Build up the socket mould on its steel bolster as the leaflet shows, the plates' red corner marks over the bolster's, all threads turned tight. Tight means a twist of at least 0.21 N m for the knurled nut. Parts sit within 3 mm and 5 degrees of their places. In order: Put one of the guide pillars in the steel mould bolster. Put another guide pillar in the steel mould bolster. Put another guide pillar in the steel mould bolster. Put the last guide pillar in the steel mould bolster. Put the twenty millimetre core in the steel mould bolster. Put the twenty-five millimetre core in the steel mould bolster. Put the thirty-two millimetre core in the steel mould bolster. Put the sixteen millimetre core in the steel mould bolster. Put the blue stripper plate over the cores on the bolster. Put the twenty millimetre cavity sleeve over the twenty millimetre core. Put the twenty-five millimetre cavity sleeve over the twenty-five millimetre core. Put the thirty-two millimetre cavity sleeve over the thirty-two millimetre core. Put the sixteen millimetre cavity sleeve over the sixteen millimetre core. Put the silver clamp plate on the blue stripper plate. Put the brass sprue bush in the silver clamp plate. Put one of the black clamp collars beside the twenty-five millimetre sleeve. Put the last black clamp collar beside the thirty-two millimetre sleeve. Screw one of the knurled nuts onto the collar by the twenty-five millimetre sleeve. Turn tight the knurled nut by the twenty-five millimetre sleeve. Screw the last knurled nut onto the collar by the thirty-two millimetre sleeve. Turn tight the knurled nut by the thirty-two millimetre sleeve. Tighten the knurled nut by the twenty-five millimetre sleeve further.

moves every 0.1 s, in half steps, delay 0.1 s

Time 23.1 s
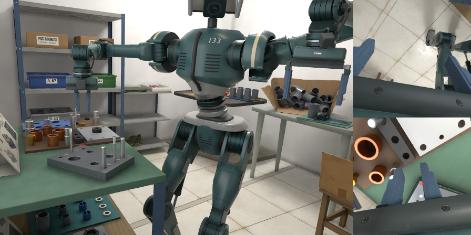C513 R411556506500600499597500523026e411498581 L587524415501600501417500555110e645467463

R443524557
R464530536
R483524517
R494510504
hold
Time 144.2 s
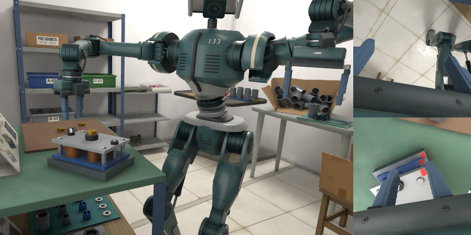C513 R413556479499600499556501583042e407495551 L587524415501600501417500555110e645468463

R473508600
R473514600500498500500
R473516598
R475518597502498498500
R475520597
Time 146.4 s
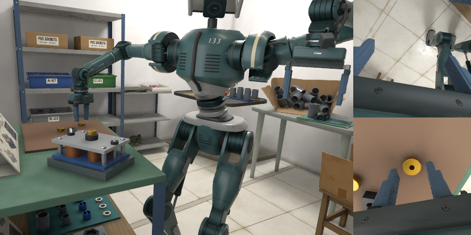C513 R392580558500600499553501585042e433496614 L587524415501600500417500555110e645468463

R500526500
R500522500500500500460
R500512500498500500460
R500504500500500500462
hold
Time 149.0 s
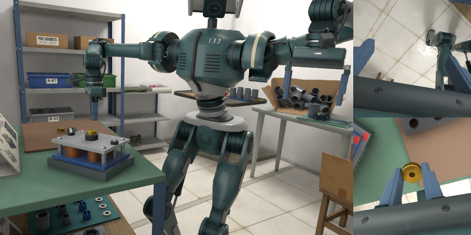C513 R425563500499600499452500588028e409497575 L587524415501600500417500555110e645468463

R542486428498464498500
R542486430498462500500
R540484430500462500500
R540486430500462500500
R540488430500464500500
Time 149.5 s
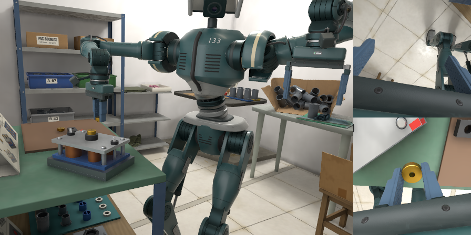C513 R436559480500600500424500565028e407496551 L587524415501600500417500555110e645468463

R540488428498464500500e518490417
R540488428498462500500 Le498496500
R542488430498462500500
R542492430500464500500
R540496430500464500500
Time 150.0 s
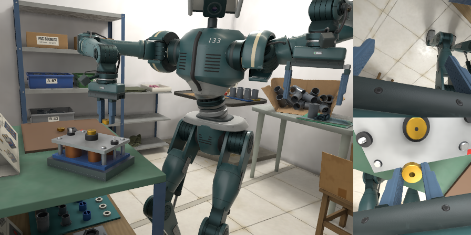C513 R447556461500600499406500534028e412493529 L587524415501600500417500555110e645467463

R538496432498464500500
R535500438498466500500
R526508453500476500500
R516516469500484500500
R507516486
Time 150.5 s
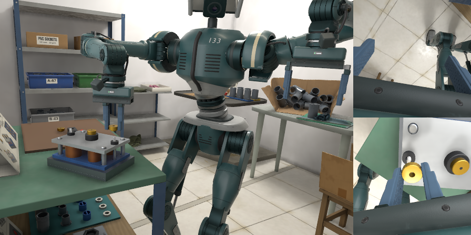C513 R456556444500600500400500506028e421494511 L587524415501600500417500555110e645467463

R502510498498498500500
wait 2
R500500500
hold
R500502500
R500510500
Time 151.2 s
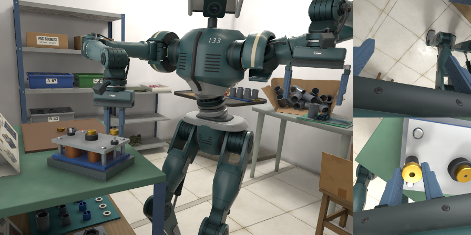C513 R457558444500600499400500503028e422496510 L587524415501600500417500555110e645467463

R500516498502500500500
R500518500
R500516500500508500500
R498510500500544500500
R500502500500582500500
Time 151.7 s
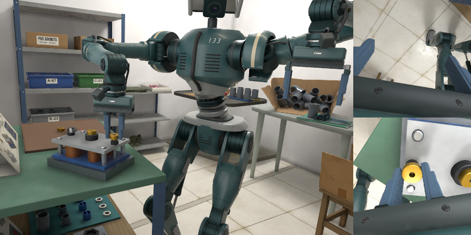C513 R457562443500600500401500510028e422498509 L587524415501600500417500555110e645467463

R500502500500600502500
R500502500500602500500
R500502500500602500500
R500502500500602500500e502492496
R500502500500602500500
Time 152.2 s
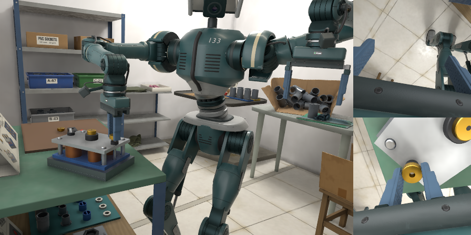C513 R457562443500600500450500586028e422498509 L587524415501600500417500555110e645467463

R500502500500604500500
R500502500500604500500
R500502500500602502500
R500502500500602502500
R500502500500602500500
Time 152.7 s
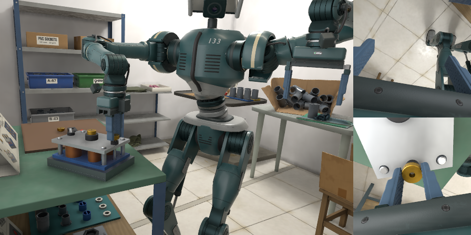C513 R457563443500600500535500594028e422497509 L587524415501600500417500555110e645468463

R500502498500604500500
R500502498500602500500
R500502498498602500500
R500502498498604500500
R500502498500602500500
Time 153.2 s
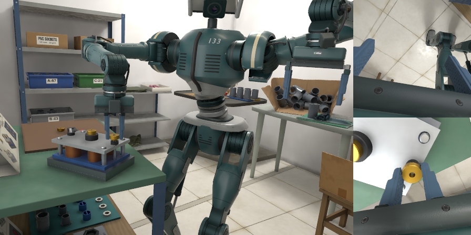C513 R457563444500600500599500514028e422498509 L587524416501600500417500555110e645468463

R500502498500602500500
R500502498500604502500e502496498
R500502498500604502500
R500502498500602502500
R500502498500602500500
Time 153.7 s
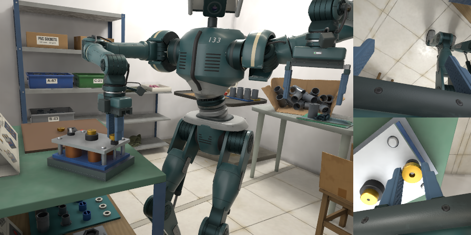C513 R457563444500600500567500425028e423498509 L587524416501600500417500555110e645467463

R500502498500604500500
R500502500500602502500
R500502500500602502500e500496500
R500502500500604500500
R500502500500604500500
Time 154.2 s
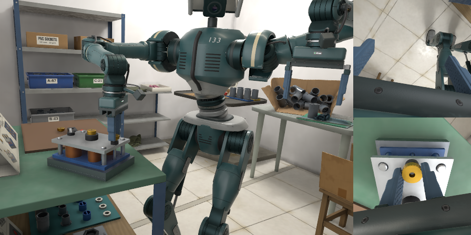C513 R457563443500600500485500401028e422498509 L587524415501600500417500555110e645467463

R500502500500596500500
R500502500500558500500
R500502500500520500500
hold
hold
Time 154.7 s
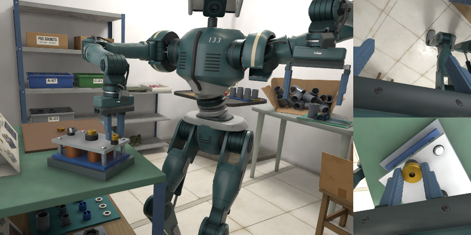C513 R457563443500600500427500431028e422499509 L587524415501600500417500555110e645467463

R500502500500452500510
R500502500500406500500
R500502500500390500500
R500500500500390500500
R500500500500392500500
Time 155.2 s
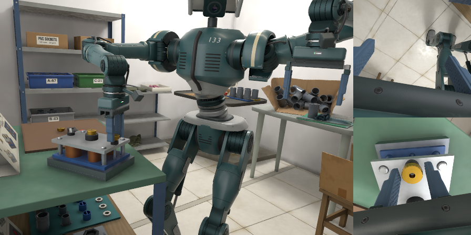C513 R457563443500600500485500401038e422499509 L587524415501600500417500555110e645467463

R500500498500392500500e500494500
R500498498500390500500
R498498500500390500500
R498500500500390500500
R500502500500392500500
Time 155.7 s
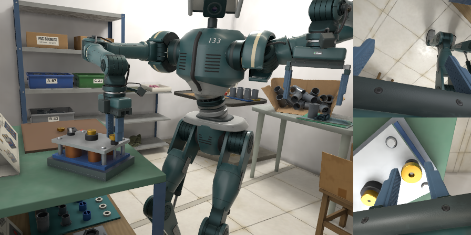C513 R457563443500600500578500437038e423498509 L587524415501600500417500555110e645467463

R500500500500392500500
R500500500500390500500
R500500500500390500500
R500500500500390498500
R500500500502392498500
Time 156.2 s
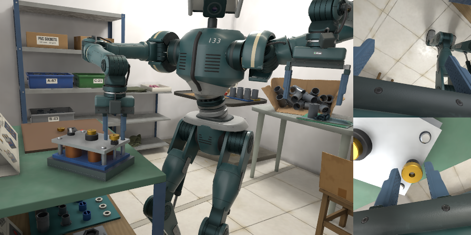C513 R457563443499600500593501536038e423499509 L587524415501600500417500555110e645467463

R500500500500392500500e500496500
R500500500500390500500
R500500500500390500500
R500500500500390500500
R500500500500392500500
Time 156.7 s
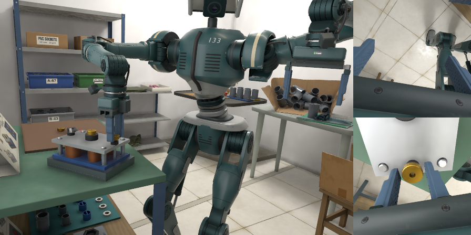C513 R457563443500600500526500597038e422498509 L587524415501600500417500555110e645467463

R500500500500392500500
R500500500500390500500
R500500500502390500500
R500500500502390500500
R502500500500390500500
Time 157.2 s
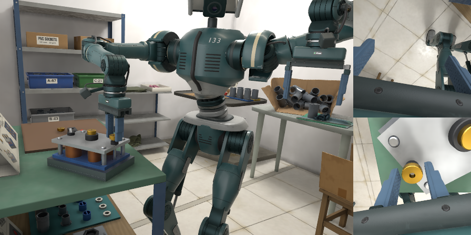C513 R457563443500600500423500563038e422498509 L587524415501600500417500555110e645467463

R500500500500392500500
R500500500500390500500
R500500500502406500462e500492500
R500500500500484500500
R500500500500566500500
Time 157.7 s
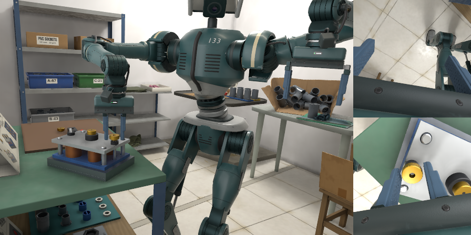C513 R457563443500600500402500479031e422498509 L587524415501600500417500555110e645467463

R500500500500602500500
R500500500500608500500
R500500500500610500500
R500500500500610500500
R500500500500610500500
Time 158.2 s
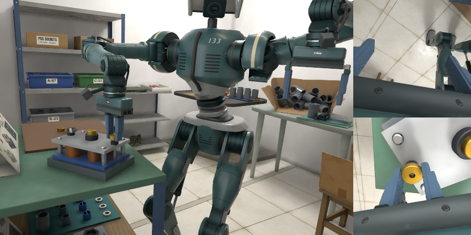C513 R457563443500600500427500568029e422498509 L587524415501600500417500555110e645467463

R500500500500610500500e500494500
R500500500500610502500
R500500500500610502500
R500500500500610500500
R500500500498610500500
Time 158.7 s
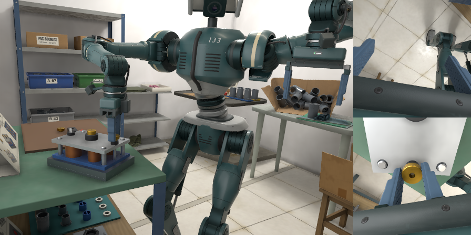C513 R457563443500600500522500597029e423498509 L587524415501600500417500555110e645467463

R500500500498608502500
R500500498500608500500
R500500498500610500500
R500500498500610502500e500494500
R500500498500610502500
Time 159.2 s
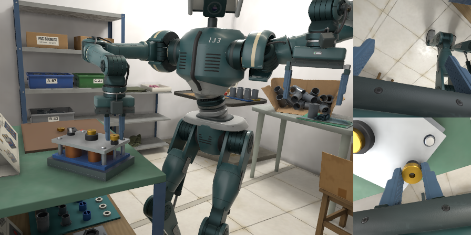C513 R457563444500600500595500530029e422499509 L587524416501600500417500555110e645467463

R500500498500610502500
R500500498498610502500
R500500498498608502500
R500500498500610502500
R500500498500610500500
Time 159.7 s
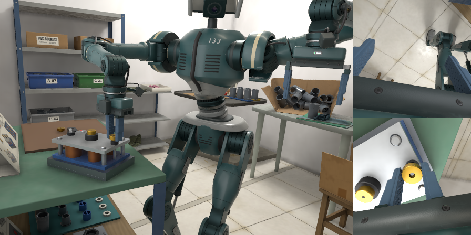C513 R457563444500600500581500441029e422499509 L587524415501600500417500555110e645468463

R500500498500610500500
R500500498500610502500e502496498
R500500500500610502500
R500500500500610500500
R500500500500608500500
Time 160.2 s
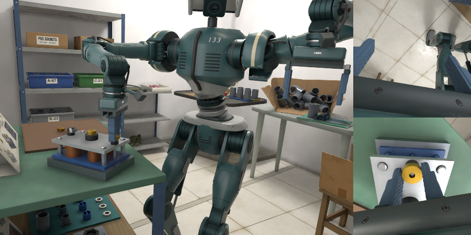C513 R457563443500600500478500402029e422499509 L587524415501600500417500555110e645467463

R500500500500602500500e498494502
R500500500500564500500
hold
hold
R500500500500500500500
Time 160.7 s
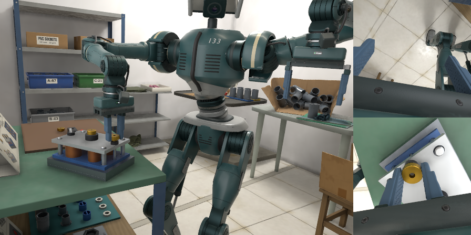C513 R457563443500600500428500431029e422498509 L587524415501600501417500555110e645468463

R500500500500492500510
R500500500500454500509
R500500500500414500500
R500500500500394500500
R500500500500390500500
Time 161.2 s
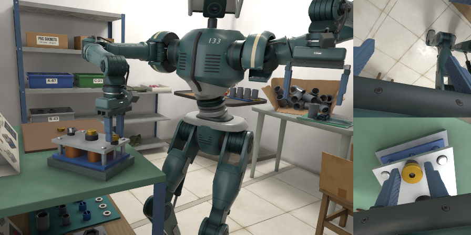C513 R457563443500600500464500407038e422498509 L587524415501600500417500555110e645467463

R500500500500392500500
R500500500500390500500
R500500500500390500500
R500500500500390500500
R500500500500392500500
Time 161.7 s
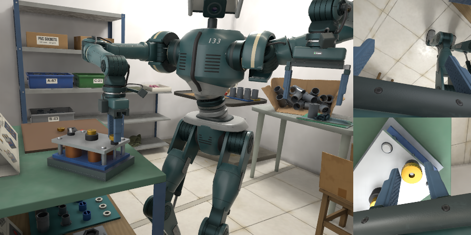C513 R457563443500600500563500422038e422499509 L587524415501600500417500555110e645467463

R500500500500392500500
R500500500500390500500
R498500500500390500500e498492502
R498500500502392500500
R500498500502392500500
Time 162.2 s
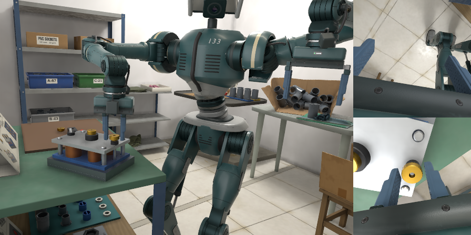C513 R457563443499600500600501505038e422498509 L587524415501600500417500555110e645468463

R502498500500390498500
R500500500500390498500
R500500500500390500500
R500500500500390500500
R500500500500390500500
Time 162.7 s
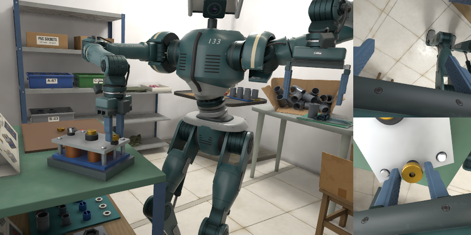C513 R457563443499600500546500589038e422498509 L587524415501600500417500555110e645468463

R500500500500392500500
R500500500500392500500
R500500500500390500500e500494500
R500500500502390500500
R500500500502390500500
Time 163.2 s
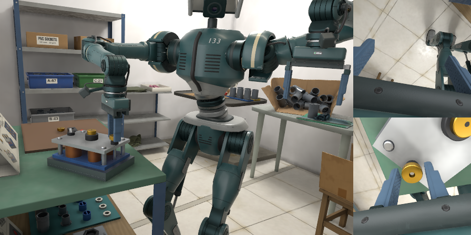C513 R457563443500600499438500578038e422498509 L587524415501600500417500555110e645467463

R500500500500392498500
R500498498500392498500
R500500500500390500500
R500500500500406500462
R500500500500482500500
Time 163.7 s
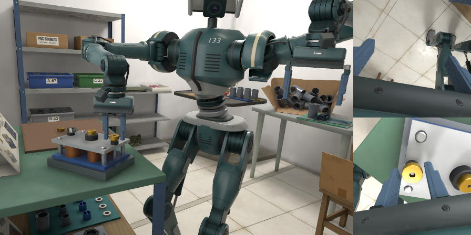C513 R457563443500600500401500487038e422498509 L587524415501600500417500555110e645467463

R500500500500566500500
R500502500500602502500
R500502500500610502500e500494500
R500502500500610500500
R500502500500610500500
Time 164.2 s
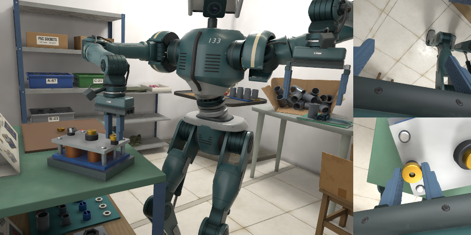C513 R457563443500600500410500543029e422498509 L587524415501600500417500555110e645467463

R500502500500610500500
R500502500500610500500
R500502500500610500500
R502502500500610500500
R502502500500610500500
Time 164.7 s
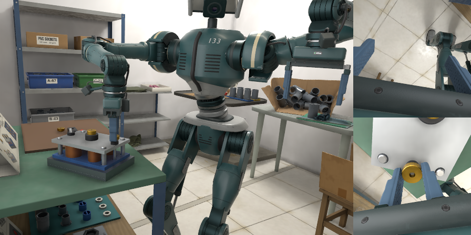C513 R457563443500600500502500600029e422498509 L587524415501600500417500555110e645467463

R502502500500608502500e502496498
R500502500500610502500
R500502498500610500500
R500502498500610500500
R500502498498610500500
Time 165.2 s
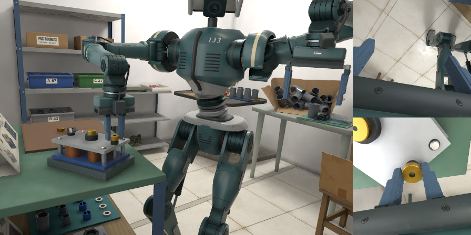C513 R457563444500600500587500549029e423498509 L587524416501600500417500555110e645467463

R500502498498610500500e498494502
R500502498500610502500
R500502498500610502500
R500502498500610500500
R500502498500610500500
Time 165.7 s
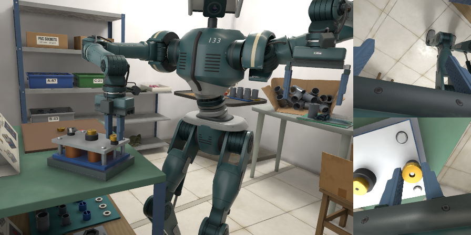C513 R457563444500600500586500449029e423498509 L587524416501600500417500555110e645467463

R500502498500610502500
R500502498500610502500
R500502498500610502500
R500502500500608500500
R500502500500608500500e498496502
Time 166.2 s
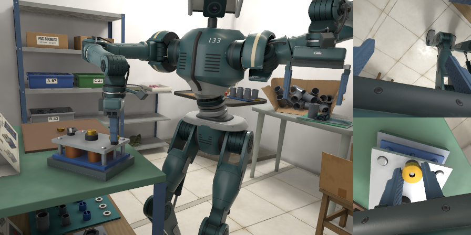C513 R457563443500600500499500400029e423499509 L587524416501600500417500555110e645467463

R500502500500610500500
R500502500500602500500
R500502500500564500500
hold
hold
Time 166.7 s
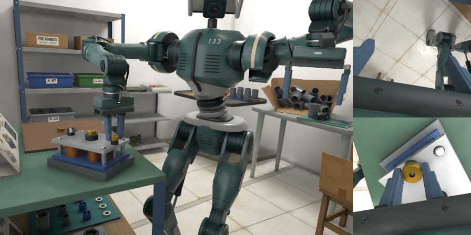C513 R457563443501600500427500431029e422498509 L587524415501600500417500555110e645468463

hold
R500502500500454500510
R500502500500408500509
R500500500500390500500
R500498500500390500500
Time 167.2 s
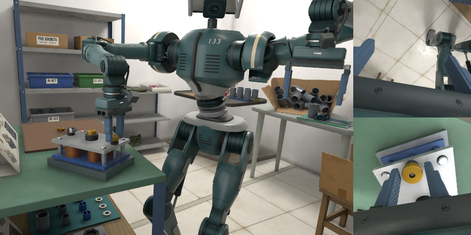C513 R457564443500600500464500407038e422499509 L587524415501600500417500555110e645468463

R500500500500390500500
R498500500500390500500
R498500500500390500500e500494500
R500500500500392500500
R500500500500390500500
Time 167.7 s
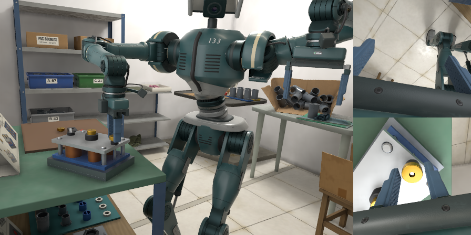C513 R457563443500600500563501422038e423498509 L587524415501600500417500555110e645467463

R500500500500390498500
R500500500500392498500
R500500500500392500500
R500500500500390500500
R500500500500390500500
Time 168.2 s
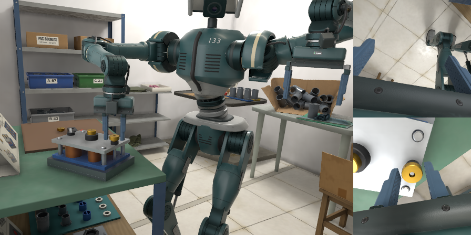C513 R457563443500600500600500504038e423499509 L587524415501600500417500555110e645467463

R500500500500390500500
R500500500500390500500
R500500500500390500500
R500500500500392500500e498494502
R500500500502392498500
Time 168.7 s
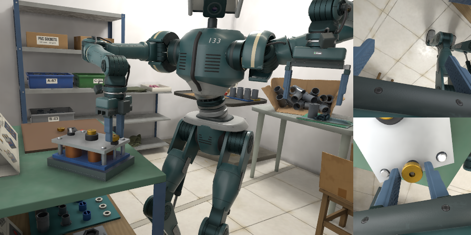C513 R457563443499600500537501593038e422499509 L587524415501600500417500555110e645467463

R500500500502390500500
R500500498500390500500
R500500500500390498500
R500500500500390498500
R500500500500390500500
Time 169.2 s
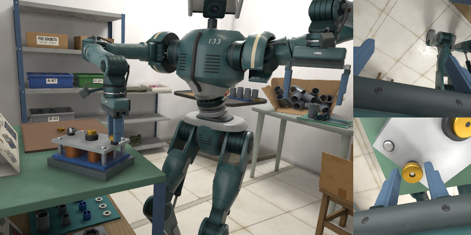C513 R457563443500600500438500579038e422499509 L587524415501600500417500555110e645468463

R500500500500390500500
R500500500500390500500e500494500
R500500500500390500500
R500500500500406500462
R500500500500484500500
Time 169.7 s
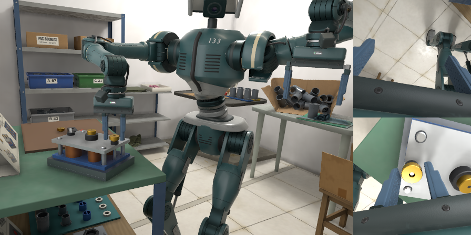C513 R457563443500600500401500487037e422498509 L587524415501600500417500555110e645467463

R500500500500566500500
R500500500500604500500
R500500500500610500500
R500500500500610500500
R500500500500610502500e502496498
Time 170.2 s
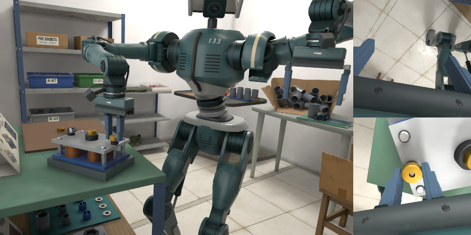C513 R457563443500600500415500552029e422499509 L587524415501600500417500555110e645468463

R500500500500610502500
R500500500500610500500
R500500500500608500500
R500500500500608500500e502494496
R500500500500610500500
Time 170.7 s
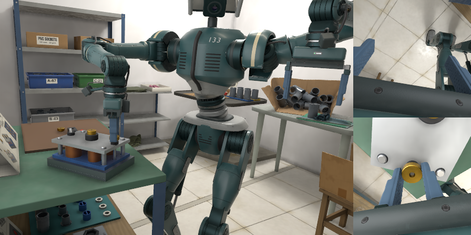C513 R457564443500600500501500600029e422499509 L587524415501600500417500555110e645467463

R500500500500610500500
R500500500500610500500
R500500500500610500500
R500500500500610500500
R500500500500610502500
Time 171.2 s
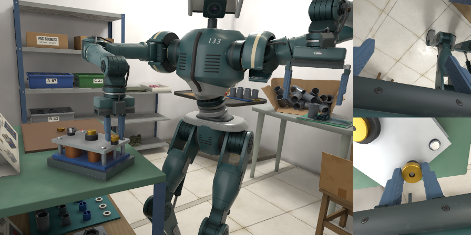C513 R457564443500600500587500549029e422498509 L587524415501600500417500555110e645468463

R500500500500608502500
R500500500500608500500
R500500500500610502500
R500500500500610502500e502494498
R500500500500610502500
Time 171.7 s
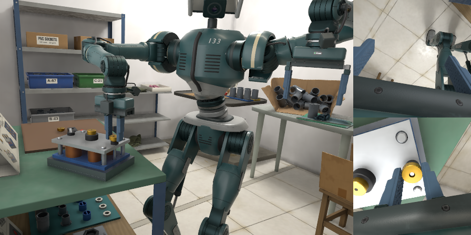C513 R457564443500600500591500458029e422499509 L587524415501600500417500555110e645468463

R500500500500610502500
R500500500500610500500
R500500500500610500500
R500500500500610500500
R500500500500608500500e502494496
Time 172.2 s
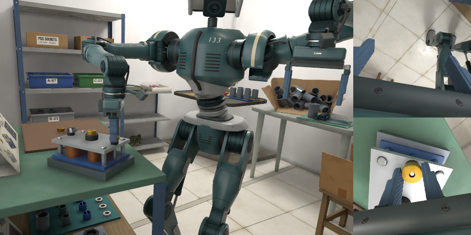C513 R457564443500600500499500400029e422499509 L587524415501600500417500555110e645467463

R500500500500610500500
R500500500500602500500
R500500500500564500500
hold
hold
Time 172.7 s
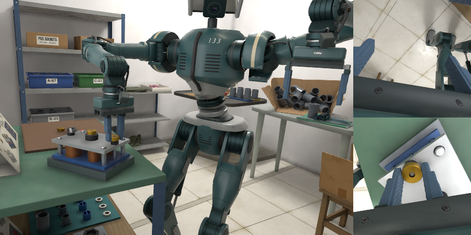C513 R457564443500600500427500431029e422498509 L587524415501600500417500555110e645467463

hold
R500500500500500500510
R500500500500500500509
hold
hold
